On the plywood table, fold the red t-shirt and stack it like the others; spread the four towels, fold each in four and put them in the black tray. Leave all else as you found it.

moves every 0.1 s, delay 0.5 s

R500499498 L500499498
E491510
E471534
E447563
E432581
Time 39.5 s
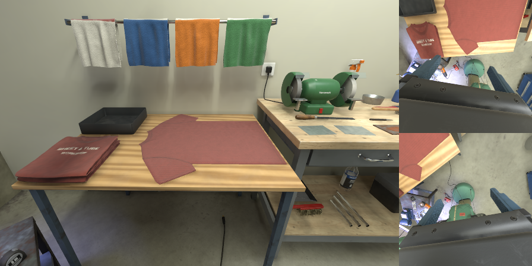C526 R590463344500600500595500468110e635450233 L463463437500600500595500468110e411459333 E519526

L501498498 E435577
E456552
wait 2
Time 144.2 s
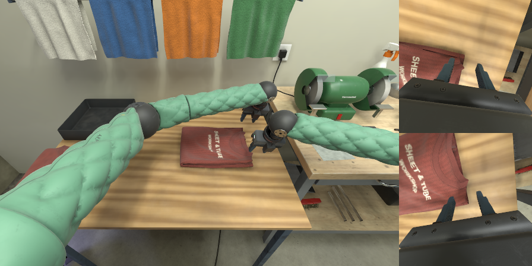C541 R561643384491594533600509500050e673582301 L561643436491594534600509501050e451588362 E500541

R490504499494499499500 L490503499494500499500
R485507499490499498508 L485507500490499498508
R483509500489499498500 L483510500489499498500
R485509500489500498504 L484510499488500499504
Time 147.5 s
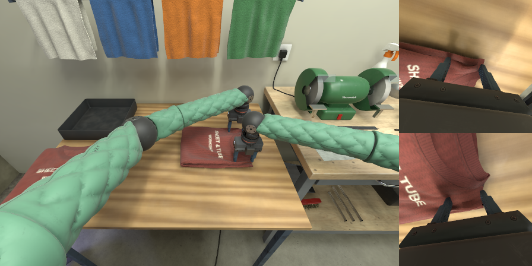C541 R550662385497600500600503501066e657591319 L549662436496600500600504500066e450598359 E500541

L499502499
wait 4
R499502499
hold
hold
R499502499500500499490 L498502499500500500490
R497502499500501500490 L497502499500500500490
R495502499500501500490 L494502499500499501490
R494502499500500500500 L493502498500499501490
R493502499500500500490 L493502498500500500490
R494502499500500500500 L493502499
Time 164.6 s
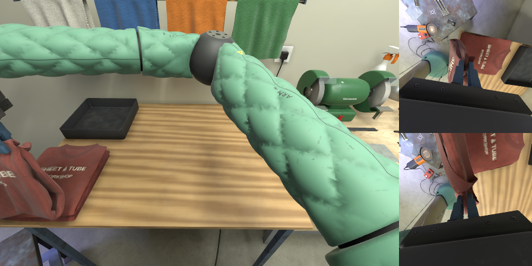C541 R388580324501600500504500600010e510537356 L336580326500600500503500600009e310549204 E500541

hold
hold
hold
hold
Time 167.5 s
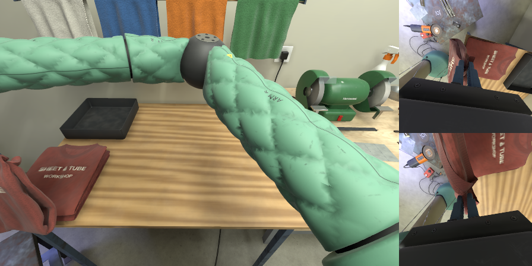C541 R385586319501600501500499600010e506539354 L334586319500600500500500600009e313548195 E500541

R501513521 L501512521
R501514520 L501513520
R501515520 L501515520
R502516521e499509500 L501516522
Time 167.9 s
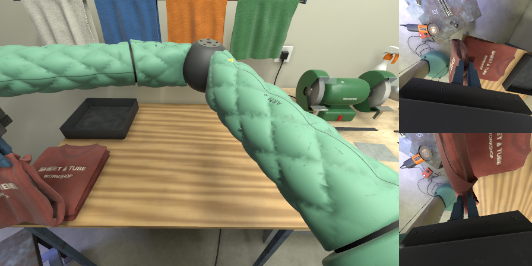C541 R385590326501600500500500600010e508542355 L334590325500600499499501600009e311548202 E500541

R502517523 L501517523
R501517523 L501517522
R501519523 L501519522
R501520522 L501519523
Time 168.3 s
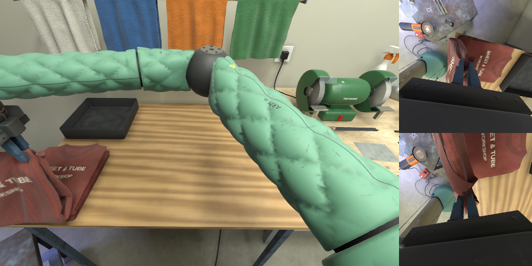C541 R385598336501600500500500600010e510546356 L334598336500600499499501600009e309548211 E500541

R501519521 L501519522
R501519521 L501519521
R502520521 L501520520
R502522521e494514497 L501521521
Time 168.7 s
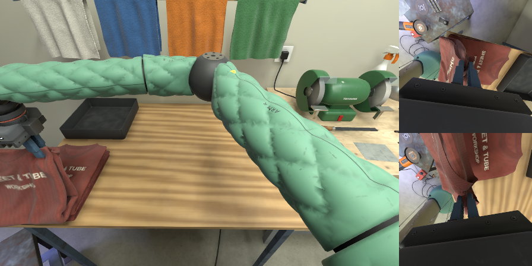C541 R385607346501600500500500600010e511550357 L334607346500600499499501600009e308550221 E500541

R501522521e492514496 L501522521
R501522521e491514496 L501522521
R501521519 L501521520e501511527
R501520518 L501520519
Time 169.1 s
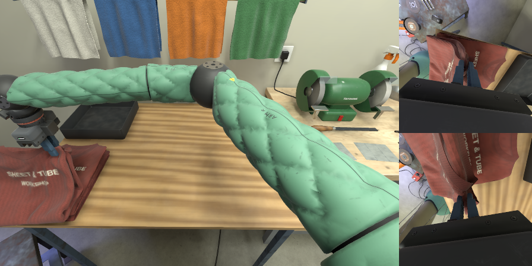C541 R385615355501600500500500600010e512556357 L334615354500600499499501600009e307552231 E500541

R501519518 L500518518
R502521517 L501520516
R501519517 L501519517
R501519516 L501518517
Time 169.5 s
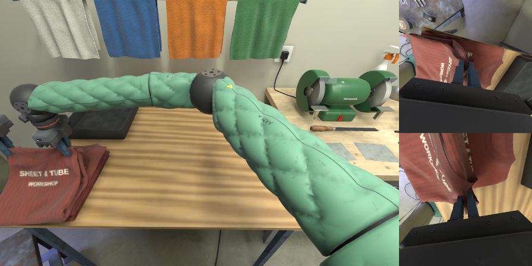C541 R385626365501600500500500600010e512560357 L334627365500600499499501600009e308556240 E500541

R501517514 L501517515
R501515512 L501515512e503505522
R501513510 L501513510e504505520
R501510508 L501509509
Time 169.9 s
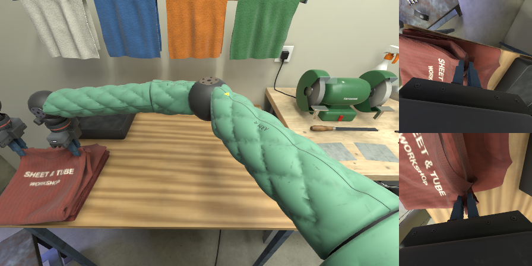C541 R385636373501600500500500600010e510565356 L334636373500600499499501600009e308559249 E500541

R501509507 L501510507
R501509506 L501508507
R502508505 L501507505
R502505504 L500505503
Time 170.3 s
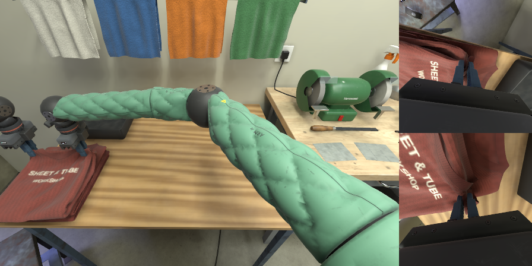C541 R385643378501600500500500600010e509570354 L334642378500600500499500600009e310560256 E500541

R501502502 L501502501
hold
hold
hold
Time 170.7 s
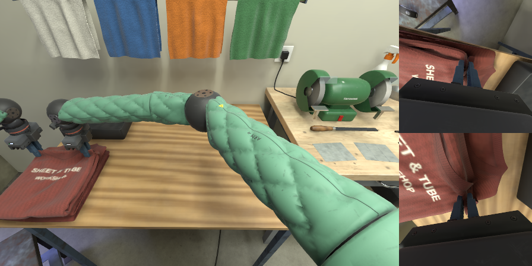C541 R385648381501600500500500600010e508573354 L334648381500600499499501600009e310562259 E500541

hold
hold
hold
hold
hold
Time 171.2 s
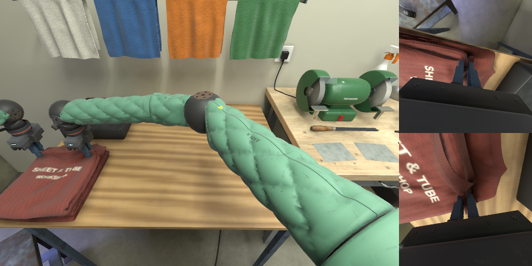C541 R385648382501600500500500600010e508573353 L334648381500600500499500600009e310563260 E500541

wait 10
R502499499 L501498500
R502500501 L501500502
R503500503 L502501503
R503500503 L502501503
L502500502
hold
hold
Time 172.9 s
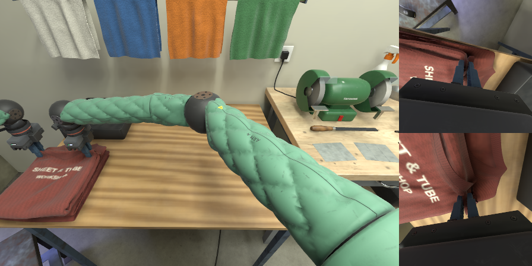C541 R385649382501600501500500600010e508573354 L334649382500600499499501600009e311563261 E500541

R501499500
L501499499
hold
hold
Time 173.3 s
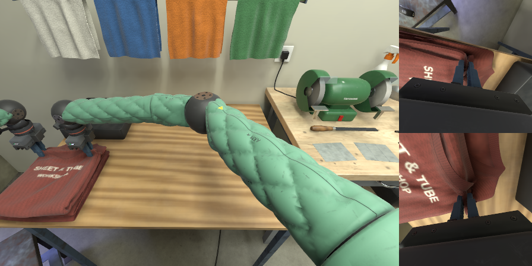C541 R385649383501600500500500600010e508574354 L334649383500600499499501600010e311563262 E500541

hold
R502500499
hold
R501499499 L501499500
R501498499
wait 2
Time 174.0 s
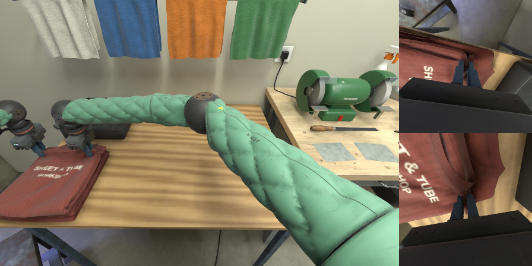C541 R385649383501600500500500600010e508574353 L334650383500600499499501600009e311563262 E500541

hold
hold
R501499499500499500510 L500499499501499501510
R501499500500500500505 L500499500500500500505
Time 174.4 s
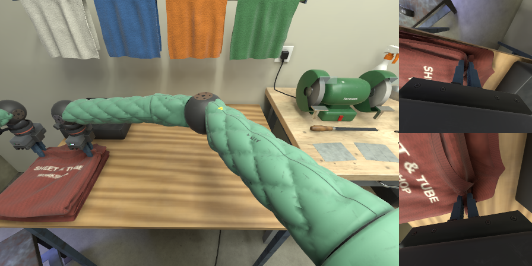C541 R385649383501600500500500600010e508574353 L334650383500600499499501600010e311564262 E500541

R501499502500500500512 L501499502500500500512
R501499503 L501499503
R501499503500500500513 L501498503500500500510
R502498502 L501497503
R502498502501500500507 L501498503501500500507
R501498503 L501498502
R501499503500500500507 L501498502500500500507
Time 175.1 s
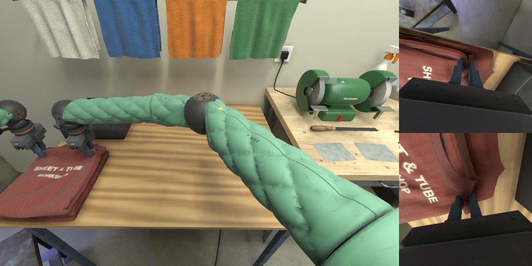C541 R385649384501600500499500600020e507574353 L334650384500600500499500600022e311564263 E500541

R501499502 L501498503
R501499502500500501507 L501498504500500501507
R501499503 L501498503
R501499503500500500507 L502499503500500500507
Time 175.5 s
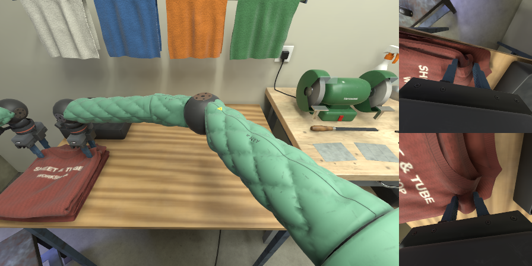C541 R385649386501600501500499600036e507574353 L334650386500600500499500600036e311564264 E500541

R501499502 L501499503
R501500502500500500507 L501499503500500500507
R501499503 L501499502
R501499503 L501499503
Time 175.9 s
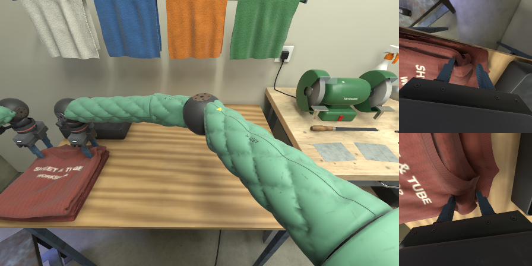C541 R386650387500600500500500600050e507575353 L334650387500600500499500600050e312565265 E500541

hold
R501498500
hold
hold
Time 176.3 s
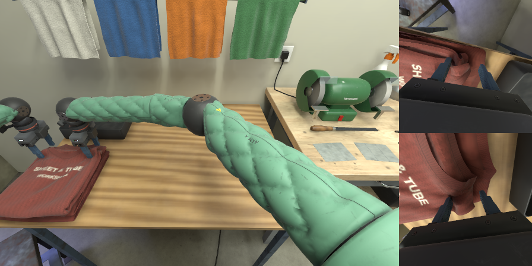C541 R385650389501600500500500600064e506575352 L334650389500600499499501600064e312565267 E500541

hold
R501496499 L501496500
R501493499 L501492500
R501490499 L501489499
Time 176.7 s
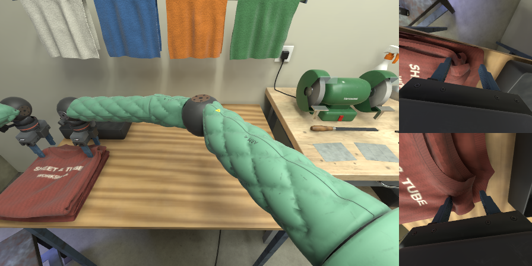C541 R385650390501600500500500600064e506575352 L334651390500600499499501600064e313565268 E500541

R502488499 L501488498
R501486498 L501486498
R501484498 L501484498
R501481497 L501481498
R501479497 L501479497
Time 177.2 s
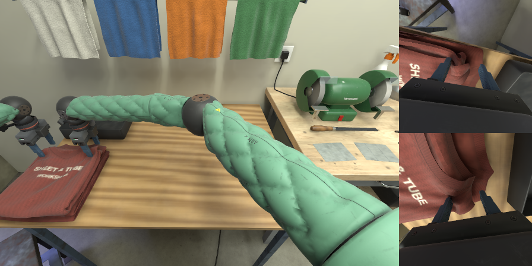C541 R385648390501600500500500600064e506574352 L334648390500600500499500600064e312565267 E500541

R501477497 L501476497
R502478497e490490497 L501477497
R502485497e491495496 L501485498
Re488500495
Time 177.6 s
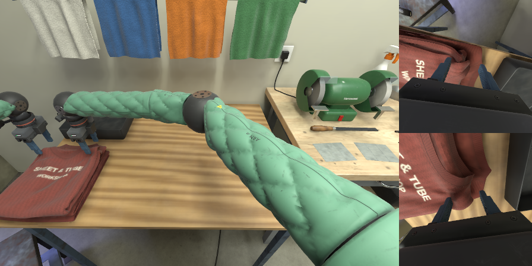C541 R385642389500600500500500600064e507571353 L334642389500600500499500600064e312564266 E500541

R501499499 L501498499
hold
R501499499501500500487 L501498498500500500487
R501503496 L501503496
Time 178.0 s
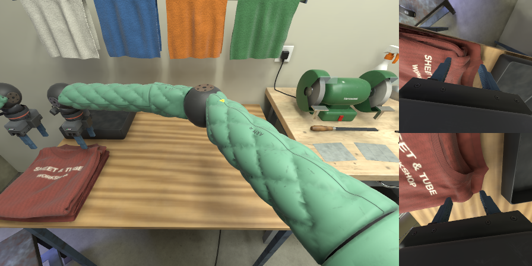C541 R385634389501600500500500600064e508566354 L334635389500600500499500600064e311562265 E500541

R501508494500500500474 L500508493500500500474
R501512495 L500510493
R501512496500500500487 L500510494501500500487
R502511496 L500510496
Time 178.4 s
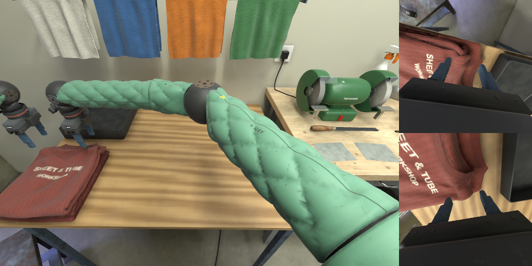C541 R385634389501600500500500600064e508566354 L334634388500600499499501600064e312562264 E500541

R502509497500500500487 L500509496500500500487
R502509498 L501508497
R501509498 L501508498
R501508499 L501508499
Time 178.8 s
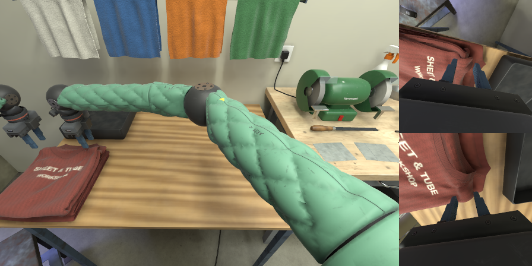C541 R385639387501600500500500600025e508569354 L334639386500600500499500600025e311563263 E500541

R501507500 L501507501
R501506501 L501507502
R501506502 L501506502
R501503501 L501503501
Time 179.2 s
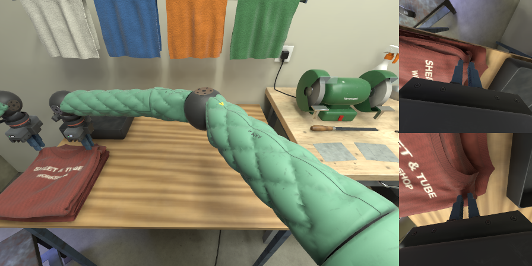C541 R385643387501600500500500600012e507572353 L333643385500600500499500600012e311563263 E500541

L501500500
hold
hold
hold
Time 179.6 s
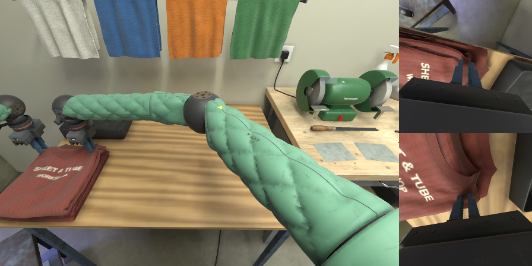C541 R385647387501600500500500600012e507574353 L333647386500600500499500600012e312564264 E500541

R501499499
L501499499
R501499499
R501499499
hold
R501499499 L501499499
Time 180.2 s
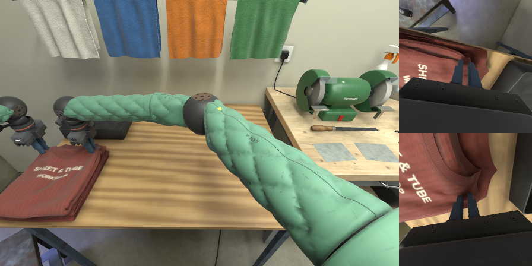C541 R385648388501600500500500600012e507574353 L333648387500600500499500600012e312565264 E500541

hold
R501500498 L501499499
hold
hold
hold
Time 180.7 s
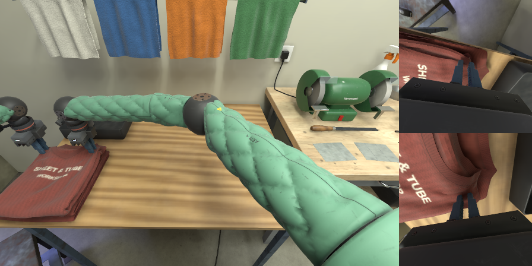C541 R385648388501600500500500600012e507574353 L333648387500600500499500600012e312565264 E500541

hold
R502498500 L501498500
R502499503 L501499503
R501499504 L501499504
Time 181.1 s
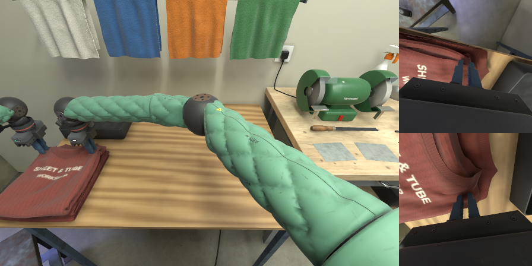C541 R385649388501600500500500600012e506575353 L333649387500600500499500600012e312565264 E500541

R501499504 L501499504
R501499504 L501498505
R501499504 L501498505
R501499504 L501499504
R501499504 L500499504
R501499504 L501499505
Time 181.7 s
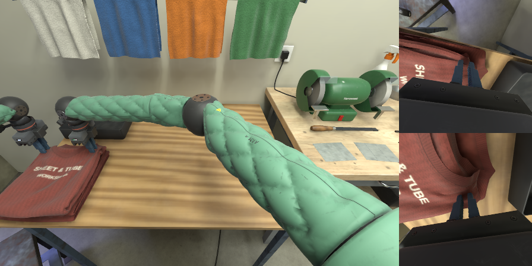C541 R386649390501600500500500600012e506575352 L333649389500600500499500600012e312565266 E500541

R501499504 L501499505
R502499503 L501499504
L501498501
hold
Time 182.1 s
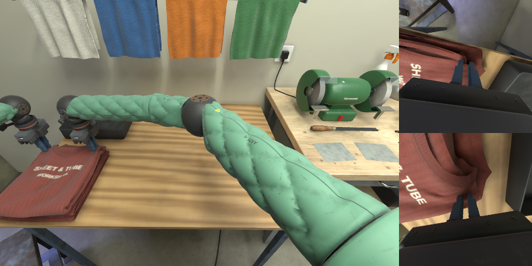C541 R385649392501600500500500600012e505575352 L333649391500600500499500600012e313566268 E500541

hold
hold
R501499499e488516491
R501497499e490515491 L501496499
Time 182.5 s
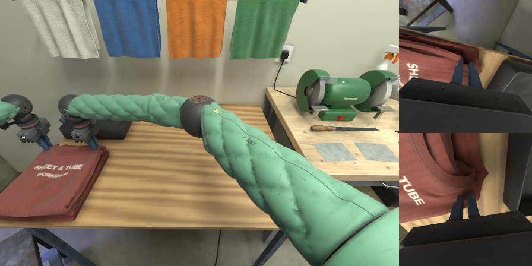C541 R385649393501600500500500600012e505575351 L333650392500600500499500600012e313567270 E500541

R502494499e490507493 L501493499
R501489499 L501489499
R501487498 L501487499
R501485497500500501505 L502485499500500500504
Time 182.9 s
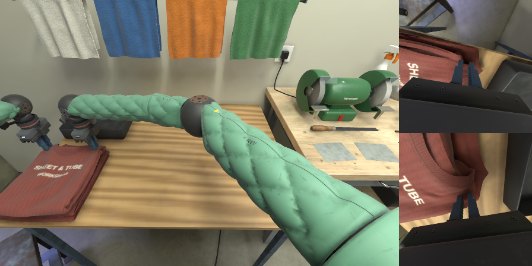C541 R385649393501600500500500600012e505577351 L333649393500600500499500600012e313567270 E500541

R503484498 L503484498
R506483497500500500509 L505482497500500500509
R509481495 L507480496
R512478493500500500505 L509478494500500501504
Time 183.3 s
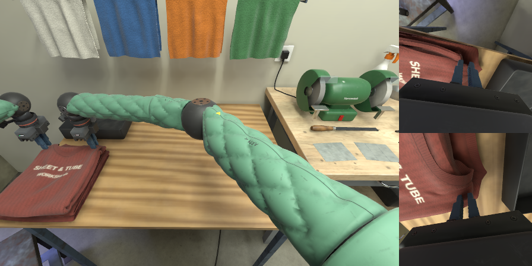C541 R385646393501600500500500600012e505577351 L333646392500600500499500600012e313566269 E500541

R514477492e507491504 L510477492
R516475491500500500504 L512475491500500500505
R518473492 L513473491
R515480492 L511479493
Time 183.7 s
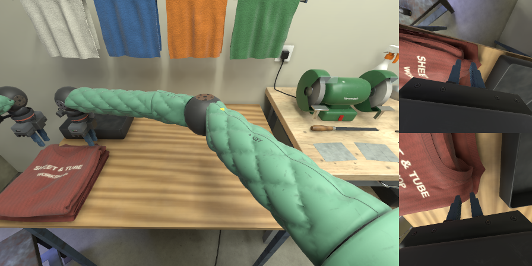C541 R388638392500600500500500600026e509574354 L335638391500600500499500600025e313564268 E500541

R508490496 L506489496
hold
hold
hold
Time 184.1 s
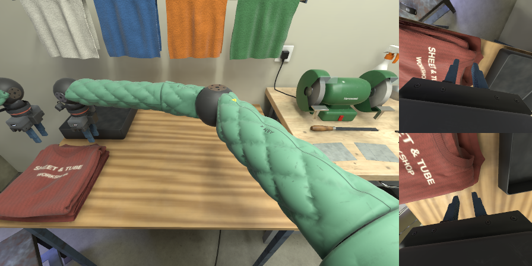C541 R394629389500600501500499600030e518569358 L339629388500600500499500600030e311562265 E500541

hold
hold
R502497499 L502497498
hold
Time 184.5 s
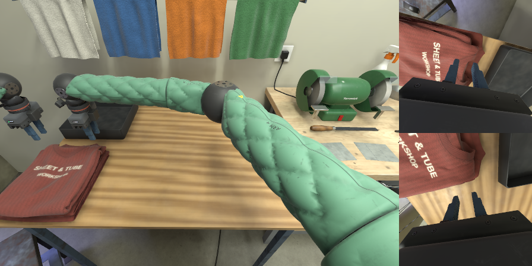C541 R395627388501600500500500600030e519568359 L341627388500600500499500600030e311562264 E500541

L501498499
hold
hold
hold
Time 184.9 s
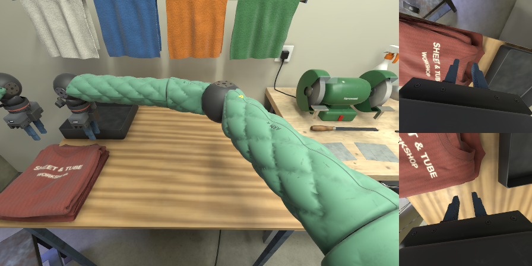C541 R395627388500600500500500600030e519568359 L341627387500600500499500600030e311562264 E500541

R503498498 L503497499
R505498498 L505497499 B501502501
R508498499 L508498500 B502504503
R509498499500501500500 L509499501500501500500 B503505504
R511499499 L511499501 B503506504
R513499499500501500500 L514498500500501500500 B504507504
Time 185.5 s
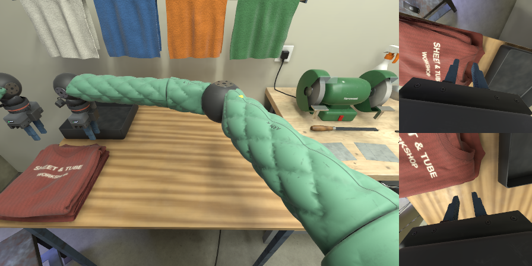C541 R396627388500600500500500600030e520568359 L341627388500600500499500600030e311562264 E500541

R516498498 L517498500 B505508505
R519498498500501500500 L519498500500501500500 B505510507
R520499498500502500500e511501503 L519498501500502500500 B505511507
R521498497 L520498500e504501514 B506512507
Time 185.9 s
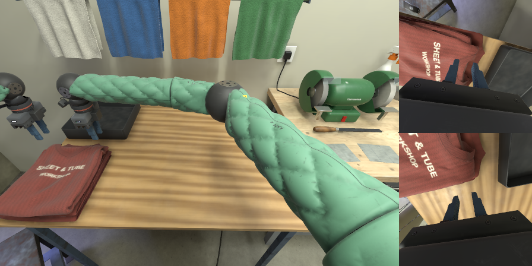C541 R399627388500600500501500600030e523568360 L344627388500600500500500600030e312562266 E500541

R522497497500501500500 L523498501500502500500 B507512509
R524498498500502500500 L524497501 B507513509
R525499498500502500500 L525498501500502500500 B507514509
R526498497500502500500 L526498500500502500500 B508514509
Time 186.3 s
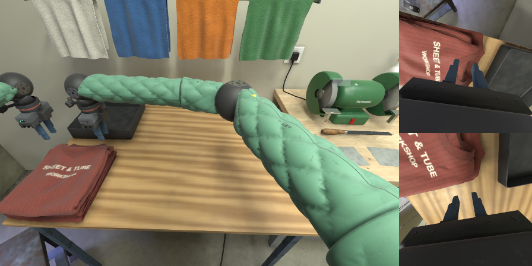C541 R407627388500600500503500600030e532568362 L353627389500600500502500600030e313563268 E500541

R526498496500502500500 L526498500500502500500 B508514510
R527498496500502500500 L528498500500502500500 B508515510
R527499496499502500500e518501502 L527498500500502500500 B508515510
R526499496499502500500e520502501 L526498500500502500500 B508515510
